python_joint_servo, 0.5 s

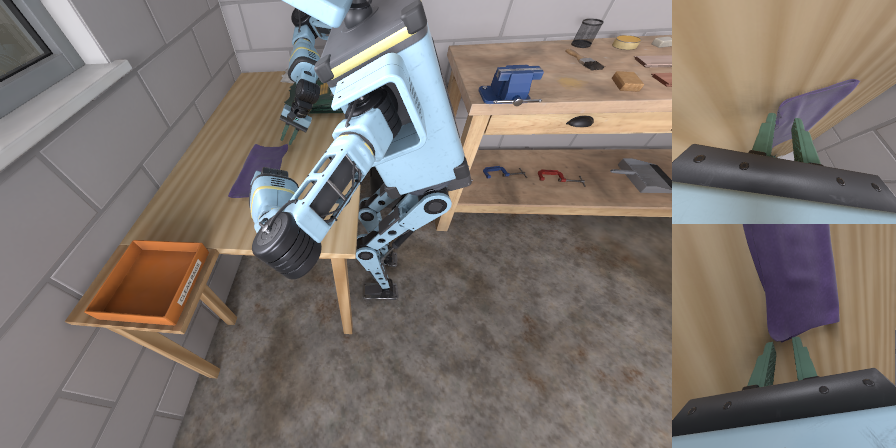R joints 120 38 -125 136 -149 66 24, 416 -127 837, 52 17 -84, 85 0 52, 24. L joints 89 66 -96 132 -143 33 165, 417 156 834, 43 -58 -69, 85 0 53, 23. Torso joints 414. Base. Camera 49 820 1481, 14 -62 -77, -99 -12 -8
right.servo_j([2.091, 0.668, -2.183, 2.379, -2.601, 1.157, 0.422])
right.gripper.move(0.024)
left.servo_j([1.545, 1.152, -1.672, 2.308, -2.500, 0.577, 2.887])
left.gripper.move(0.023)
torso.move(0.414)
base.move(0.000, 0.000, 0.000)

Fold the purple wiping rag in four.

right.servo_j([2.256, 0.771, -2.173, 2.472, -2.303, 1.089, 0.300])
right.gripper.move(0.027)
left.servo_j([1.730, 1.164, -1.670, 2.418, -2.143, 0.819, 2.629])
left.gripper.move(0.027)
